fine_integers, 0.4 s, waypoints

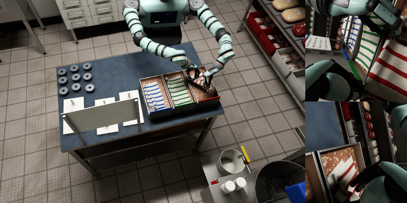R 637 132 953, 42 11 -90, -38 92 -7, 28, tips 13 19 105, 18 59 105, 4 60 105. L 735 198 1003, 49 8 -87, -17 99 -1, 0, tips 11 -36 105, 20 -42 106, 4 -42 106. Base. Camera 1436 -189 2075, -50 4 -87, 8 100 0
63654,13217,95266,-5373,26385,297,2752,1283,1916,10473,1816,5901,10547,364,5953,10528,73468,19788,100295,-2242,26089,514,0,1126,-3597,10530,1994,-4187,10551,407,-4238,10578,0,0,0

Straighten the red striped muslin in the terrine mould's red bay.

64436,13827,93135,-5373,26333,262,2744,1271,1931,10473,1811,5937,10529,363,5945,10531,73472,19784,100288,-2240,26089,514,0,1539,-5858,9575,1585,-2851,9937,389,-3461,10166,4,-8,0
